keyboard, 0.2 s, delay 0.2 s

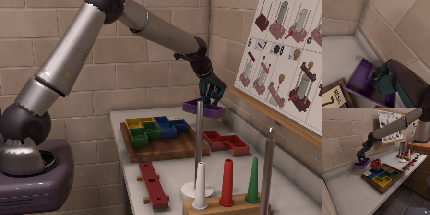R 164 363 1215, -9 100 1, 75 6 66, 0, tips 14 38 124, 25 50 125, 1 52 124, -10 36 62, -22 41 51. Base. Camera 457, 0 29 96, 100 0 0

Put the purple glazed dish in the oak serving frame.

> a11 r1 s17 q15
